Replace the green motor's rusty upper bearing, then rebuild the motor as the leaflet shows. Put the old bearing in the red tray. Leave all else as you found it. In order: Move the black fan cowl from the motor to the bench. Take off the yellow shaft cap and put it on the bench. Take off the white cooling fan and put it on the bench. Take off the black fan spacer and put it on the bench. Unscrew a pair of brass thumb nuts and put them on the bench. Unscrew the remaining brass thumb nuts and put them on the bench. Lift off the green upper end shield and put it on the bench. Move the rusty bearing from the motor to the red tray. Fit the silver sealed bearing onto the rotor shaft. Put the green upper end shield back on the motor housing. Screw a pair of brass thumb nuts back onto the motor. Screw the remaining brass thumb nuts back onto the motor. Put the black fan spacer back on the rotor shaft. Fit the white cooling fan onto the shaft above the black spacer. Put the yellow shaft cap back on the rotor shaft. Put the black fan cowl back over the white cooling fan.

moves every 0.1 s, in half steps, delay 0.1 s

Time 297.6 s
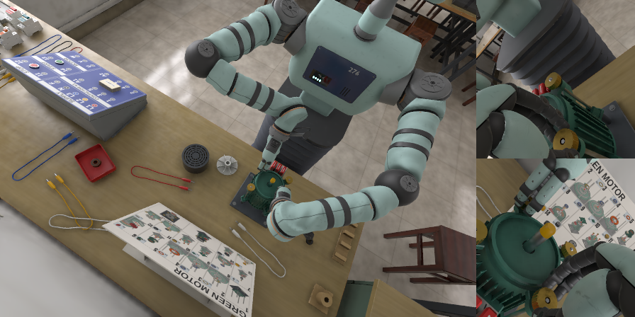C563 R547670331500600499449499414017t513524604i520554605m505554605e491605373 L555671298500600501473501404018t513476604i520446605m504447605e614616297

R501498502503428501500t500499500i500502500m500502500 L502496503497428499500t500501500i500498500m500498500e559522478
R501498502502400499500t500498500i500502500m500502500 L503496501499400498500t500501500i500498500m500498500
R499498503500392500500i500502500m500502500 L503498501500392500500i500499500
R500498504500394500500e467472557 L504498502500396500500
R502498503501400497500e486448527 L504496500498402501500i500501500
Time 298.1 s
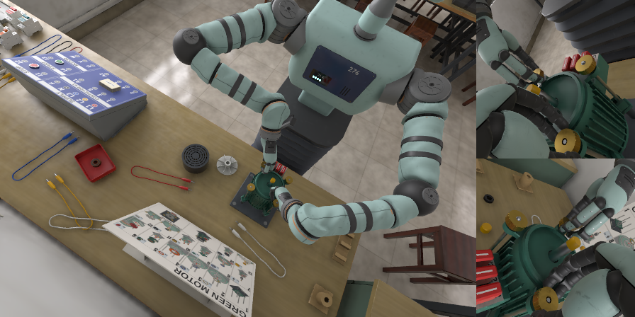C563 R547671331499600501513501401023t513521605i520557605m505557605e481607388 L555671298501600500539499408024t513479605i520443605m504444605e632620291

R501496502501406497500 L504498500499406503500
R499494498499416498500 L503498501501416502500m500499500
R498496497499426498500e505498490 L503496501500422500500i500499500
R499496498502422499500e501550490 L502498503498420501500
R501496502502408499500 L500498504498410501500
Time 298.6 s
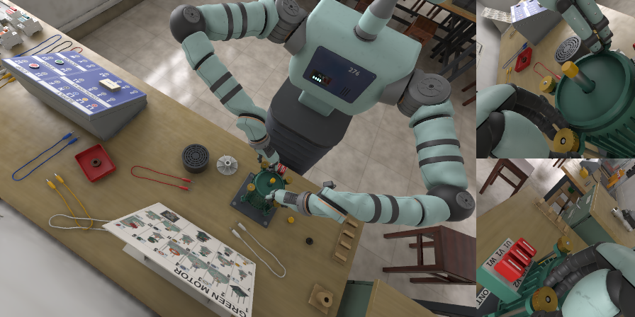C563 R547671331498600500583502445024t513521605i520558605m505558605e480597390 L556671298502600500595498470024t513479604i520443605m504443605e648615289

R501498502501398497500 L502498503500400500500
R503498501502394499500m501501500 L501496502498394501500t499500500
R503496501502408499500 L500494500497410502500
R503496501500450500500 L500494500497452502500m501500500
L499496503498486501500i500499500m501499500
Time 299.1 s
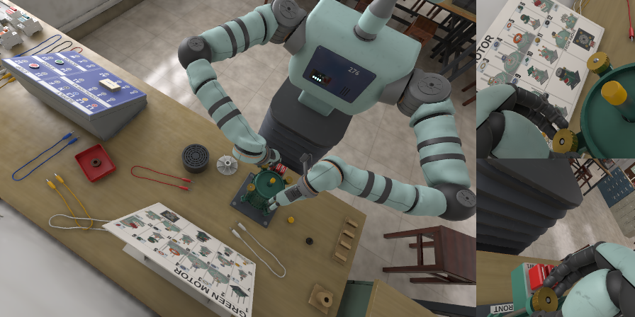C563 R547670331500600500595500533025t513520605i520558605m505558605e487609379 L556671298501600500583499556024t513479604i520443605m504442605e645614288

hold
hold
hold
hold
L502498499
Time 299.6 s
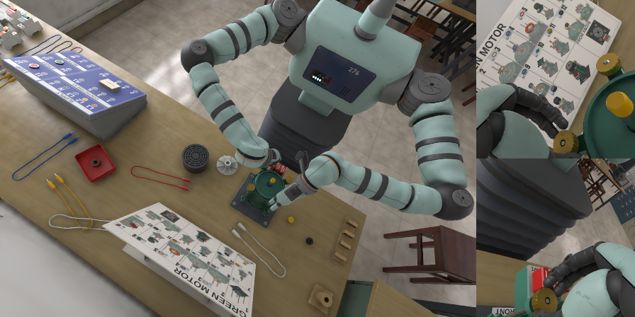C563 R547670331500600500592500538025t513520605i520558605m506559605e488609378 L555670298500600500580500561025t513479604i520442605m505442605e644614289

R498498501
L503498501
R501498502
hold
Rt500502500i500498500m500499500 Lt500498500m500501500
R502498503500498500500t500505500i500495500m500495500 Lt500495500i500504500m500504500
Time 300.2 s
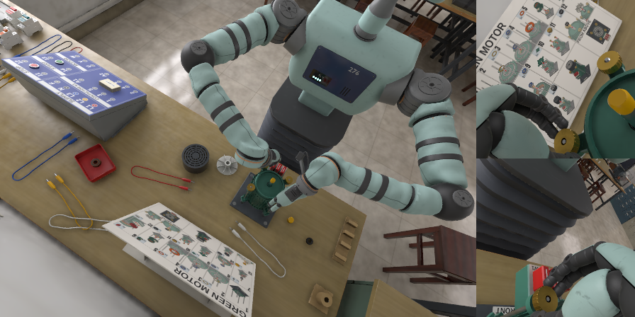C563 R547671331499600500593501538025t513520605i520558605m506559605e488609378 L556671298500600500580500561025t513479605i520442605m505442605e644614289

L499496503500498500500
Rt500502500i500499500m500499500 Lt500500499m500504500
R501498502500502500500t501509498i500496499m500498499 L501498502500502500500t500496499i499500500m500501500
R501498502500538500500t501516495i499493498m499495498e483492522 L501498502500538500500t501489497i499502499m500503498
R499498503500582500500t502519493i499491497m499493497 L502498503501582497500t502482495i499506498m500506497
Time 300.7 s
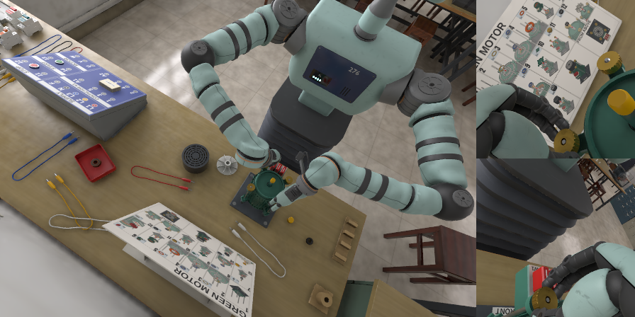C563 R547671331499600500594501534019t513523605i520555606m506555605e488610378 L556671298501600500582499557021t512478604i520445605m505445605e644614289

R499496503498598501500 L502498503502600499500t502480494i499507498m500507497
R501496502498600501500t503518494i498489497m500491497 L501496502501600502500t501482494i499508498
R501496502497594499500e488436526 L500496500501592502500
R501496502497582499500m500492497 L498496501501582502500t501484495m499508497
R502496503499574498500e500476507 L498496501501576502500
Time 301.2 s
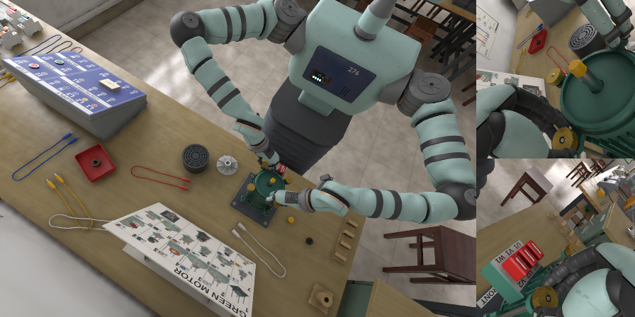C563 R547671331498600500585502448017t513525604i520555606m505554605e480599389 L556671298502600500596498472018t513475604i520445605m506445605e649611288

R505498504501580497500e486550520 L499496503501582502500
R502498503500592500500e488586514 L499496503500592500500
R501496502498600501500 L499496503500600500500
R501496502497606502500 L500496504500606500500
R500496500497610502500 L500496504499608498500
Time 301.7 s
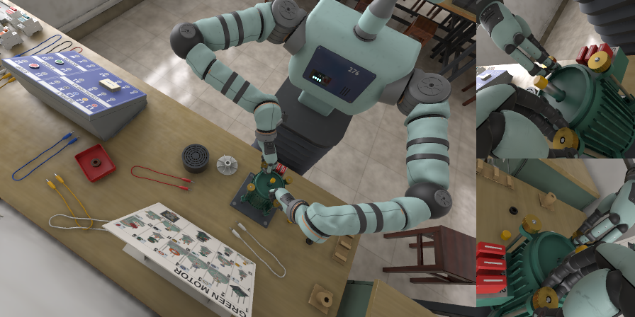C563 R547671331500600502516502401017t512525604i520555606m505554605e479607390 L556671298500600500542500409018t513475604i520445605m504446604e636618290

R502496499498610501500 L502496503499610498500
R503496501498582504500 L502496503499584498500
R502494499498538504500 L501496502497540499500
hold
R500496500
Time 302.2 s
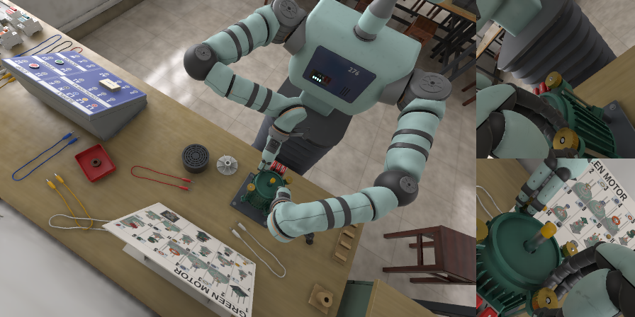C563 R547671331501600499449500414017t512524604i520554605m505554605e490609375 L555671298499600501473501404018t513475604i520445605m504446604e615617297

hold
Rt501510498i499495499m500497499 Lt500491498i499504499m500503499
R500496500501502502500t499500500i500499500m500500501 L502496503499502498500t500501500i500501500m500501500
R501496502501478502500t500499500i500501500m500501500 L502496503499478498500i500499500m500499500
R501498502501432502500t500499500i500502500m500502500e459512555 L503496501500432500500t500501500i500498500m500498500
R501498502501402502500t500499500i500503500m500502500 L504496502500402500500t500501500i500498500m500498500e588508468
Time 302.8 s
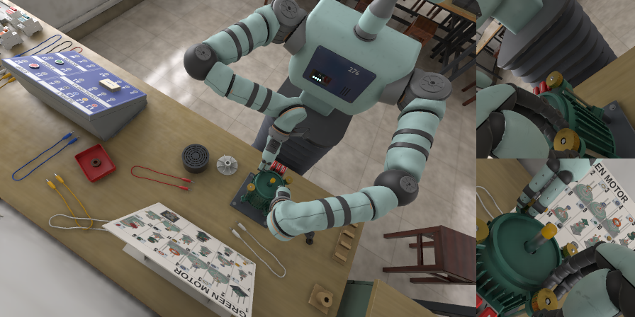C563 R547671331500600500455500411020t512522605i520555606m505554605e489610376 L555671298501600500480500402021t513477605i520444605m504445605e616617296

R501498502501392502500t500498500i500503500m500503500 L504496502498392501500
R500500504502390499500i500503500m500501500 L503498501499392503500
R499498503502392499500 L503498501501394502500i500501500
R500496500501398497500i500501500e499438503 L503498501501400502500e568476489
R499496498501410497500 L503498501499408503500
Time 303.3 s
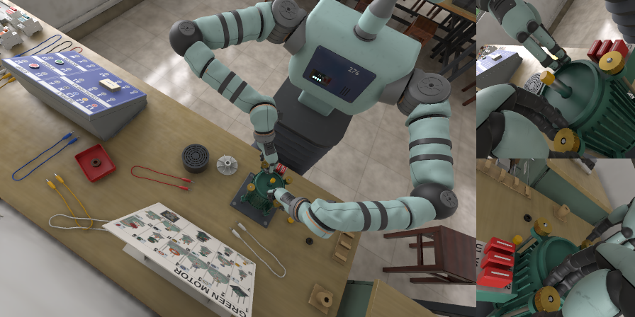C563 R547671332498600501551502414025t512520605i520558606m505557605e479605392 L555671298502600499571498430023t513479605i520443605m504443605e641617289

R498496497499416498500e504516491 L503498501499414503500
R502496499501414497500 L502496503499414503500
R502496503501408497500m500501500 L501496506500410500500e504492500
R502496503501402497500m500501500 L500496504500404500500e494526501
R503498501502396499500 L500496500499396503500
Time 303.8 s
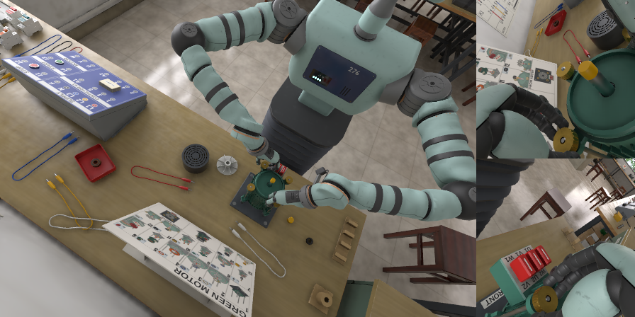C563 R547671331499600500598501482025t512519605i520559606m505557605e481607388 L556671298502600500600498508023t513478605i520443605m504443605e649609288

R504498500503418501500 L500496500498416504500t500501500
R503496501501460502500 L501494502497460502500i500499500
Rt500501500 L500496504
R500496504500500500500m500501500
hold
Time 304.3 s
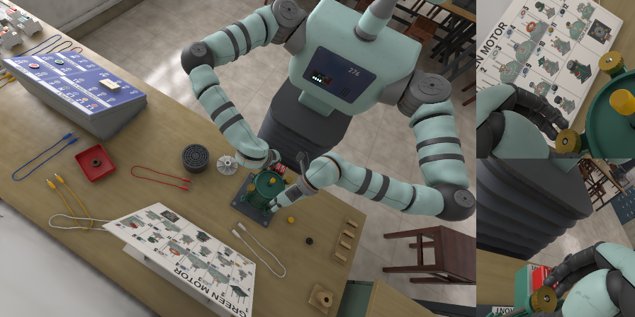C563 R547671331500600500592500539026t512520605i520559606m505558605e488611378 L556670298500600500579500561025t513480605i520443605m504443605e644613288

hold
Rt500506500i500494500m501495500 Lt500495500i500505500m501504500
R501498502501498502500m501495500 L503498501500498500500t500494499i499502500m501501500
Lt501488497i499505499m501504499
R501498502500506500500t501507498i499497499m500499499 L501498502500508500500t501482494i499507497m500506497
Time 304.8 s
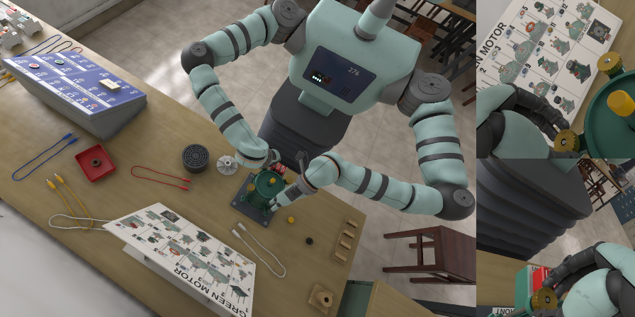C563 R547670331500600500592500539020t512523605i520556606m506556605e488611378 L556671298500600500579500561021t513478605i520445605m505445605e644613288

R499498503498546501500t502514495i499494497m499496497 L501498502502546499500t501482494i499508497m500507497
R499498503498588501500i499494498m499496498 L501498502501586497500t502482494i499509497m499508497
R501498502499602498500t502515495i499493498m499494498 L501496502500602500500
R501496502497600499500t502517494i499491497m500493497 L501496502501600502500
R501496502498594501500 L500496500501592502500t500483495
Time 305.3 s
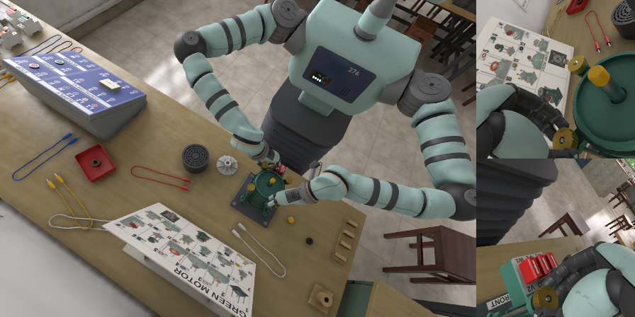C563 R547671331499600501599501485017t512525604i520555605m505555604e481608387 L556671298502600500599498512018t514475604i520445605m505445604e649611288

R501496502499586498500t502518494i498490497m500493498 L500496500501586502500
R504496502499584498500e491504517 L498496501501588502500
R504496502500592500500e491562517 L498496501503594501500
R501498502498602501500 L499496503502602499500
R500496500496608500500t505518494m500492497 L499496503500606500500
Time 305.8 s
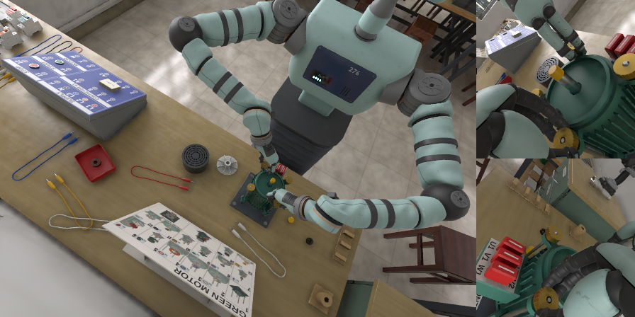C563 R547671331499600502553502415017t510525604i520554605m505555605e478607393 L556671298501600500573500431017t514475604i521445605m504446604e642616289

R502496499496608500500 L499496503500608500500
R502496499498608501500 L502496503500608500500
R502496499499598503500 L502496503497598499500
R502494499499558505500 L501496502497558499500
L502496503499520498500
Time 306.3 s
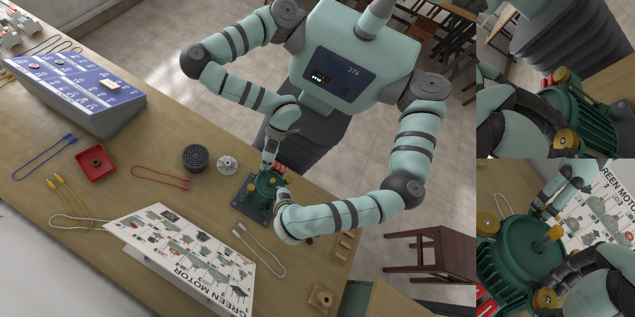C563 R547671331501600500456501410017t512524604i520554605m505554604e488614378 L555671298499600501481501402017t514475604i520445605m504446604e617617296

L502496503
R500496500501500502500
Rt503514496i499494498m500496498 L502496503497500499500t499488496i499506499m501505498
R500496500501502502500t501504499i500498499m500499499 Lt500496499i500502499m500502499
R500496500501492502500t500499500i500501500m500501500 L502496503499490498500t500501500i500499500m500499500
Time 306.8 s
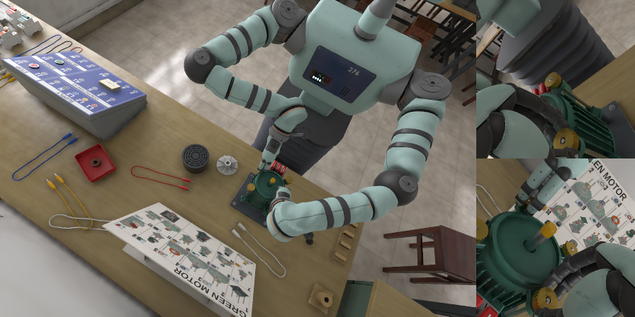C563 R547671331500600500449500414017t512524604i520554605m505554605e490613376 L555671298500600500473500404018t514475604i520445605m504446604e614617297

R500496500500450500500t500499500i500502500m500501500e468508543 L503496501499450498500t500501500m499498500
R501496502500410500500t500499500i500502500m500502500 L503496501498412501500t500501500i500498500m500498500
R502498503501394502500t500499500i500503500m500502500 L504498502498394501500t500501500i500498500m500498500e595504468
R502498503501392502500i500502500 L503498501500392500500m500499500
R499498503502394499500i500501500 L503496501501396502500i499500500
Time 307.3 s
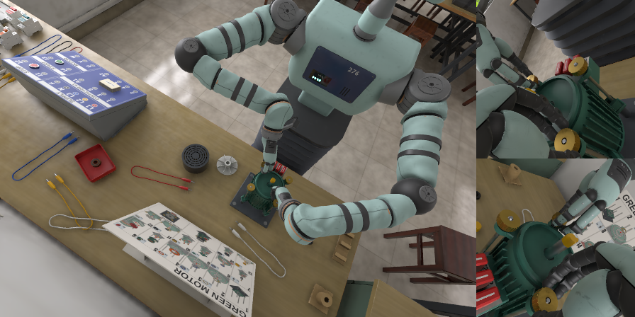C563 R547671331499600501503501400022t512521605i520557605m505556605e481614388 L555671298501600499529499404023t514478605i521443605m504443605e629618291

R498498501501398497500 L503496501499400503500i500501500
R499496498501402497500 L503498501499402503500
R499494498501406497500e504504491 L503498501499404503500
R499496498501406497500 L504496502501406502500t500501500
R501496502501404497500 L501498506501408502500
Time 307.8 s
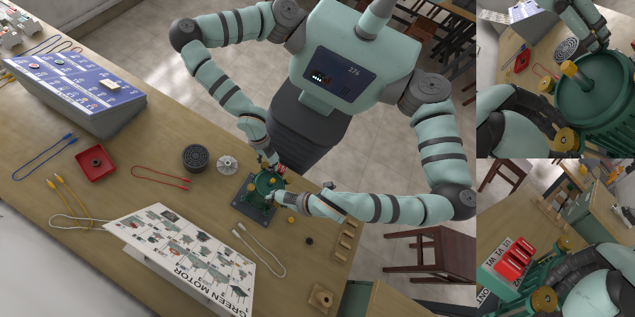C563 R547671331498600501584502445024t512520605i520558605m505557605e478607393 L556671298501600499595498470024t513479605i521443605m504443605e648611288

R503496501501402497500 L500498504498406501500e494514501
R504496502502398499500 L501496502498398501500
R504496502502412499500 L500494500498410504500i499499500m501499500
R503496501502452499500 L500494500497450502500
Rt501500500m500501500 Lt499500500
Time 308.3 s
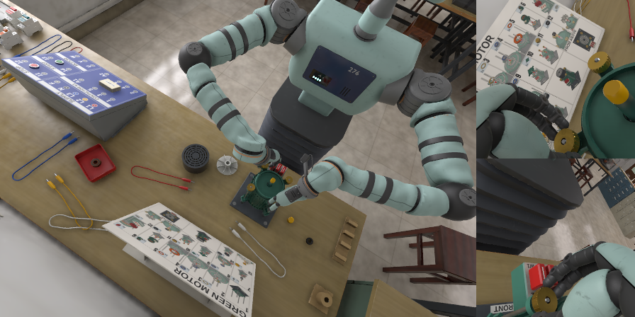C563 R547670331500600500595500533024t512520605i520558605m505557605e486614380 L556671298500600501583500555024t513480605i521443605m504443605e645612288

hold
hold
hold
R501498502t500502500m500500501 L501498502500498500500t500497500
R501498502498498501500t500505500i500496501m500496501 Lt500495500i500503501m500504501
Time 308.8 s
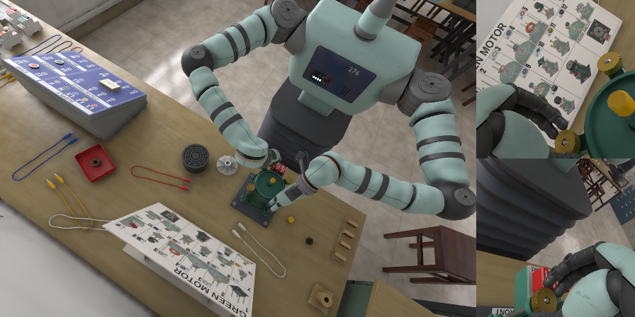C563 R547670331500600500592500538025t512520605i520558605m505558605e488614379 L556670298500600500579500561025t513480605i520442605m505442605e644612288

Ri500496500 Lt500495500
R501498502500506500500t500502500i500498500m500498500 L501498502500508500500t500499499i500505500m500504500
R501498502500546500500t501507498i499498499m500498498 L501498502502546499500t500494498i500501499m500500499
R501498502500588500500t502514495i499495498m500495497 L502500503502586499500t501487496i499504498m500503498
R499498503500600500500t502519493i498492497m500492496 L502498503500602500500t501480494i499507497m500506497
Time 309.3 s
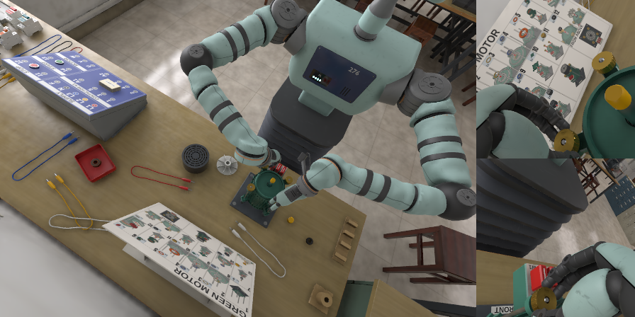C563 R547671331499600500597501524019t512523605i521556605m505555605e486614381 L556671298501600500587499549020t513478605i520445606m505445605e646612288

R500498504498600501500t503518494 L501496502501600502500i499508498m500507497
R500496504498598501500i498491498m500493498 L500496500501596502500i499508498m500508497
R502496503499596498500 L500496500501594502500
R505498504499596498500e493510516 L498496501503598501500
R505498504499598498500e500546507 L499496503503602501500i499509497
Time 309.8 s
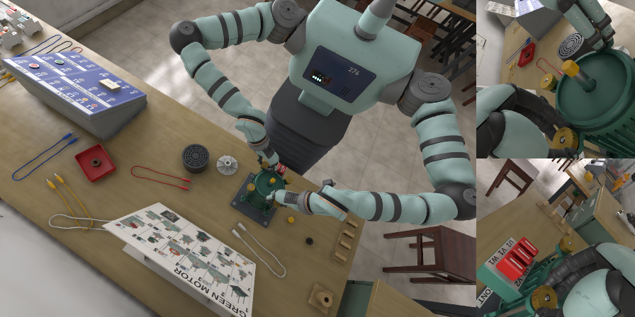C563 R547671331498600501576502435017t511525604i520556605m505554605e478607393 L556671298501600499591498458018t513474604i520444605m505445605e647612288

R504496502497604499500 L499494503503604501500
R504496502497608502500 L499494503501606502500
R504496500497608502500 L500496504500608500500
R504496500498610501500 L500494504500610500500
R504494500497588502500t505518494 L502494503500588500500
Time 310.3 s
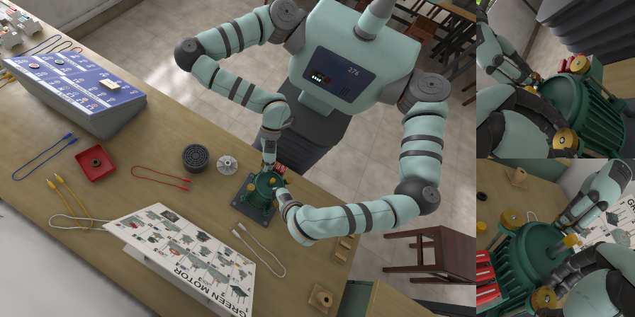C563 R547671331500600501487501401016t511525604i520555605m505554605e483616386 L556671298500600500514500401017t513475604i521445605m505445605e625618293

R503494498498542504500 L502494503499546498500
R503496498499512503500
hold
hold
Rt503510498i500496499m500497499 Lt501490497i499504499m500504498
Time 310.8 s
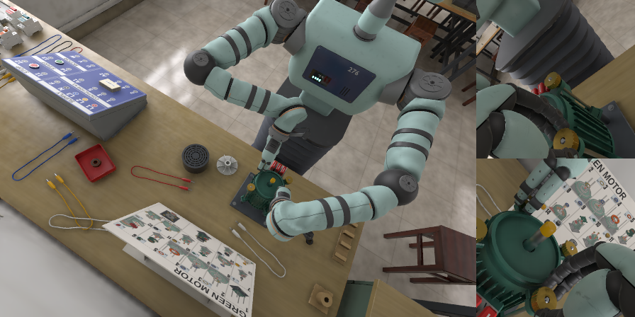C563 R547671331500600500449500414017t511524604i520555605m505553605e490616376 L555671298501600500473500404018t513475604i521445605m505445605e614617297

R502496499500494500500t500501500i500499500m500499500 L502496503500494500500t500499500i500501500m500501500
R503496501500456500500t500499500i500501500m500501500 L502496503500456500500t500501500i500499500m500499500
R503496501501414502500t500499500i500502500m500502500 L504496502500414500500t500501500i500498500m500498500
R503498501500394500500t500499500i500502500m500502500 L504496502498394501500t500501500i500498500m500497500e597502467
R501498502500390500500i500502500m500502500 L503496501498390501500m500498500
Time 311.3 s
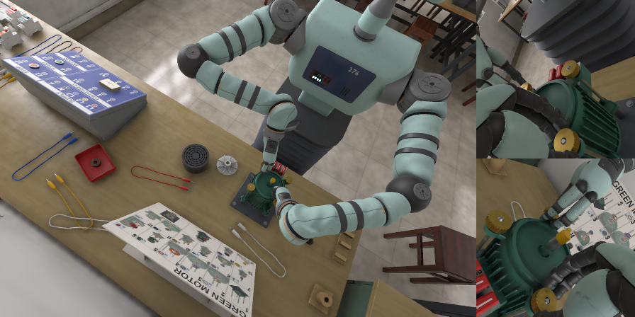C563 R547671331499600502490501400021t511522605i520556605m505555605e484618384 L555671298501600499517499401022t512478605i521443605m505443605e623618293

R499498503500392500500t500499499e471464548 L503496501501392502500i500500499m500499500
R501496502501396497500 L503498501502396503500i500501500
R500496500501398497500 L503500501499398503500m500501500
R499496498499402498500 L503498501498400501500
R499496498501404497500 L504496502501404502500
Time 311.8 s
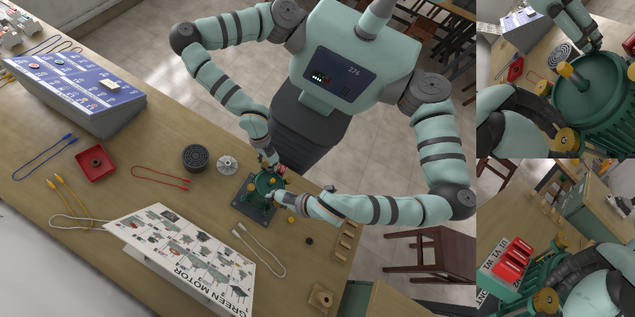C563 R547671331498600501579502439024t511521604i520558605m505557605e478609394 L556671298502600499592498462023t512478605i521443605m505442605e646613288

R500496500501404497500 L503496505501406502500e509486499
R504496502501402497500 L501498506498404501500e494522501
R504496502502396499500 L499496503498396501500
R503496501502412499500 L500494500498414504500
R503496501502456499500 L500494500498456504500
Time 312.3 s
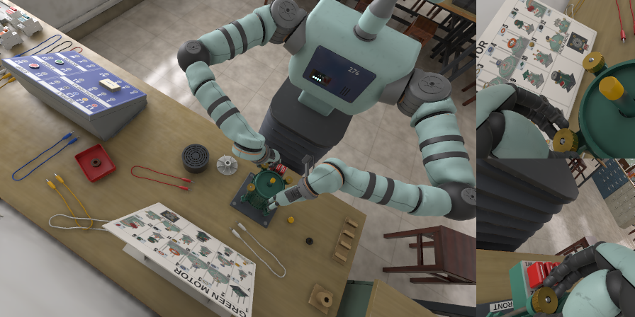C563 R547671331500600499596501527024t511520604i520558605m505557605e485614383 L556671298501600501586498551023t512478605i521443605m505443605e646610288

R502496503501488502500t501500501m500501500
R500496504501498502500
Rt502500501 L499496503497500499500t501499499
R501498502
Rt501500500 L501498502
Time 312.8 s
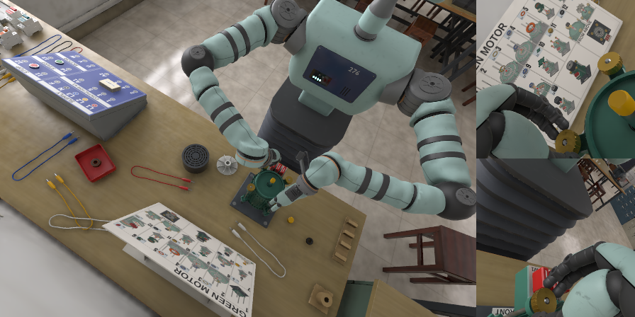C563 R547670331500600500592500538025t512520605i520558605m505558605e488614379 L556670298500600500579500561024t512479604i521443605m505443605e644611288

Rt500506500i500495500m500495500 Lt501500500i499504500m500504500
L501498502502498499500t501496500i499501500m500501500
R501498502500498500500t500502500i500498500m500498500 Lt501490498i499504499m500504499
Rt501507498i500498499m500499499 Lt501483495i499506498m500506497
R501498502500520500500t501514496i499495498m500496498 L501498502500520500500t501482494i499508497m500507497
R501498502498564501500t502519493i499492497m500493497 L501498502500564500500t502482494i499509497m500507497
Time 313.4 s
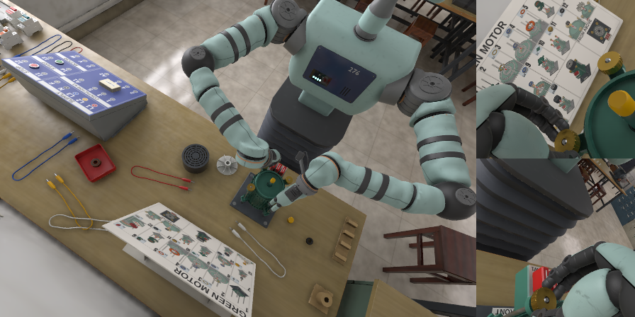C563 R547670331500600500592500539020t513523605i520556605m505555605e488614378 L556671298500600500579499561019t513477604i520445605m505446605e644611288

R499496503498594501500 L500498504502596499500t502483495i499509498
R500496504499598498500t502519494i498490498m500493498 L500498504500600500500
R502498503499596498500t502518494 L501496502501594502500
R502498503498594501500i498490497 L501496502501594502500
R502498503498594501500m499493497 L501498502501594502500
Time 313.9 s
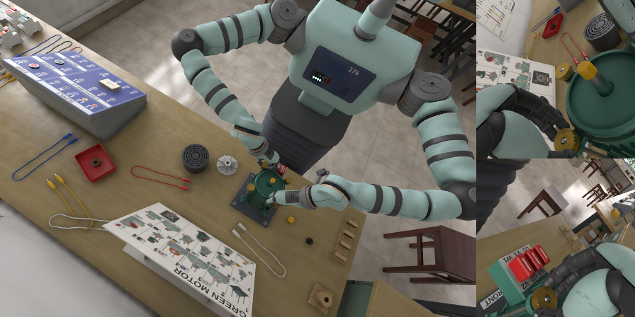C563 R547671331499600500592501461017t512525604i520555605m506554605e479610391 L556671298502600500599498487018t512476604i520445605m505446604e649608288

R502498503500596500500e496520512 L501496502501598502500
R502498503500600500500 L502496503501602502500
R501498502497604499500 L500498504500604500500
R503496501498608501500 L502496503500608500500
R502496499499610503500 L502496503500608500500
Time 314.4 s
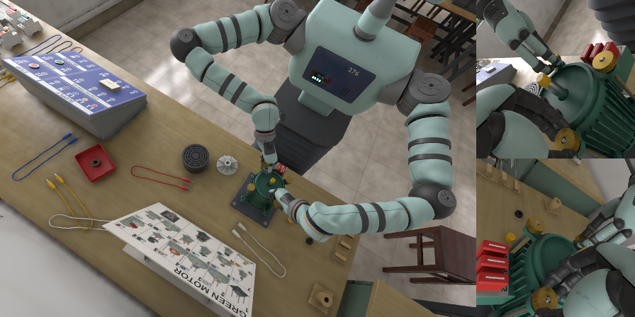C563 R547671331500600501523501403016t511525604i520555605m505554604e479614392 L555671298500600500547500412018t512475604i521445605m505446604e634617290

R502496499498608504500t505518494 L502496503499606498500
R502496499498576504500 L504496502497576499500
R502494499499530505500 L504496502497532499500
L504496502t503484495i498509497m500506498
R502496499 Lt503484495
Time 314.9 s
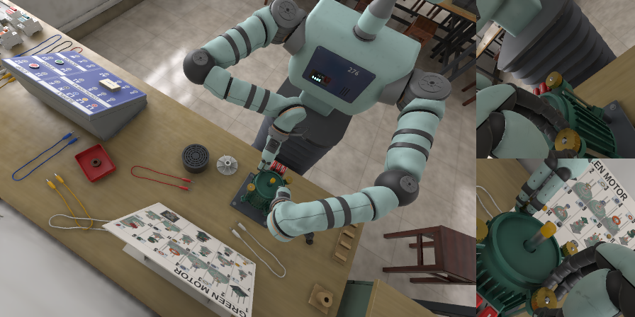C563 R547671331501600500449500414017t512524604i520554605m505553604e489615376 L555671298500600501473501404018t512476604i520445605m505446604e615617297

Rt503517495i499492498m500494498
R502496499501500502500t501508498i499496499m500497499 Lt501493498i500504499m500503499
Rt500499500i500501500m500501500 Lt499500500i501500500m500500499
R502496499501468502500 L504498502499468498500t500501500i500499500m500499500
R503496501501424502500t501499500i500502500m500502500 L503498501499422498500t500501500i500498500m500498500e566522478
R501498502500398500500t500499500i500503500m500502500 L503496501498398501500t501501500i500498500m500498500
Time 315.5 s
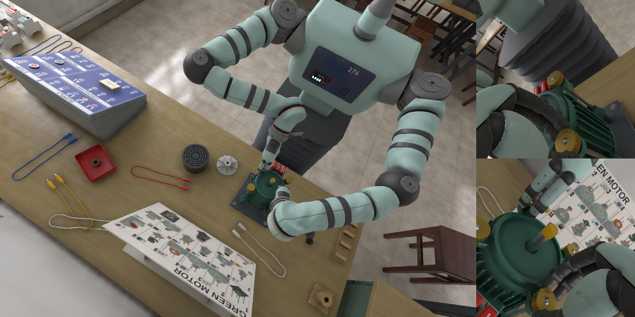C563 R547671331500600500458500409020t512522605i520555605m505555605e488616378 L555671298501600500482500402021t512478604i521444605m505445604e616617296

R499498503500390500500i500502500 L503496501499392503500i500498500
R499498503500392500500i500501500 L503498501501392502500
R499498503500394500500i500499500 L503496501501394502500
R498498501501396497500 L503498501499396503500
R499496498501400497500 L503498501499398503500
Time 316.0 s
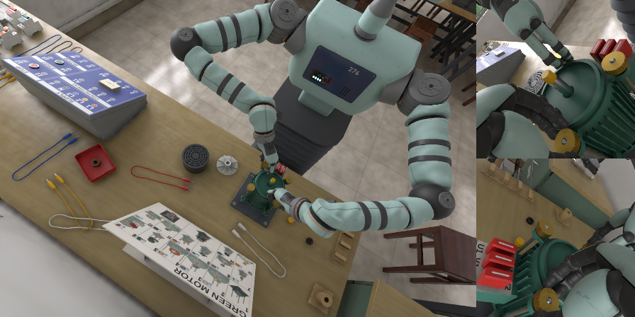C563 R547671332498600501554502416023t512521605i520557605m504557605e478612394 L555671298502600499573498432024t513479604i521443605m505443604e642620290

R498496497499402498500 L504498502501400502500
R502496499501398497500 L503496505501400502500
R503496501502396499500 L500496504498398501500
R501496502502392499500 L498496504498394501500
R501496502502408499500 L499494503498408504500
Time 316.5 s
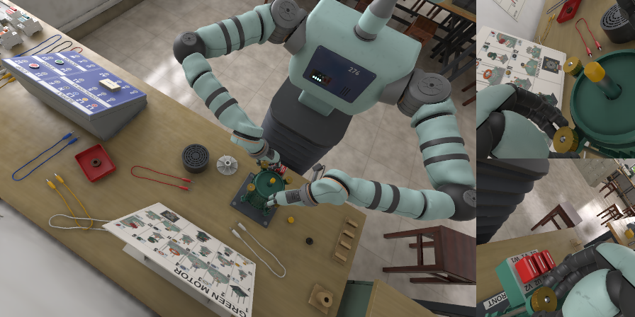C563 R547671331499600500600501496023t512521605i520557605m505557605e482613387 L556671298502600501597498522024t513479604i521442605m505443604e649613288

R504496502502450499500 L499494503496450505500
L499494503t500501500m500500501
hold
hold
Rt500499500i500501500
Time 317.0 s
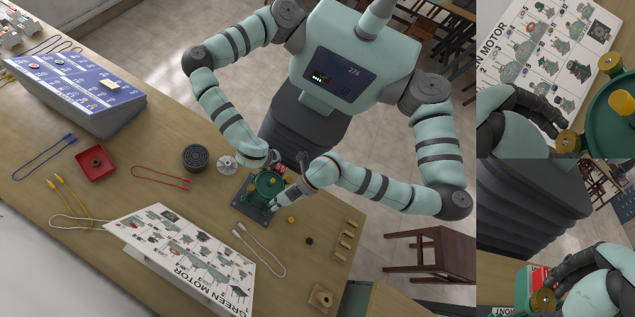C563 R547671331500600500592500538023t512521605i520557605m504557605e488614379 L556670298500600500579500561025t513479604i521442605m505443605e644615289

Rt501503500i500499500m501500501 Lt500499500i499502500m500502500
Rt501505500i500496500m501496501 L501498502t500495500i499505500m500504500
R501496502500498500500t501503499i500499500m501500500 L501498502502498499500m500504500
Rt501508498i499497499m500498499 Lt500499500i500501500m500501500
R501498502500502500500t501515495i499494498m500495497 L501498502500502500500t501493498i500503499m500503498
R501498502500538500500t502519494i499492498m499492497 L502498503500538500500t502486496i499506498m500506497
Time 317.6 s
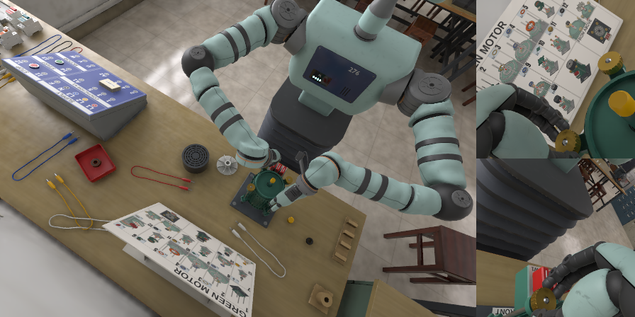C563 R547670331500600500592500539020t513523604i520556605m506556605e488614378 L556671298501600500579499561021t512478605i520445606m505445606e644615289

R501496502498582501500 L502498503502582499500t502481494i499508497m500507497
R502496503498598501500i499491498 L502498503500600500500
R501496502497600499500 L502496503501600502500i499509497m499509497
R501498502499598498500e478460537 L501496502501596502500
R501498502499594498500i498491497 L500496500501594502500
